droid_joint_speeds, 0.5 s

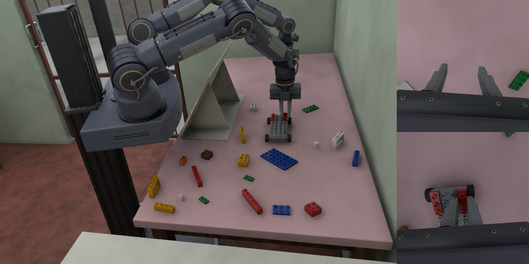R joints -13 80 8 61 -37 51 -32, 569 11 789, 0 0 -100, 96 -27 0, 15. L joints 3 70 -16 51 -6 57 33, 642 283 836, 0 0 -100, 63 -78 0, 54. Torso joints 575. Base. Camera 268 -1120 1417, -3 86 -50, 99 -4 -14

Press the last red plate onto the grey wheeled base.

[0.00, 0.03, 0.00, -0.03, 0.00, -0.01, -0.01, 1.00, 0.00, 0.00, 0.00, -0.01, 0.00, 0.01, 0.00, 0.51, 0.000, 0.000, 0.000, 0.000]
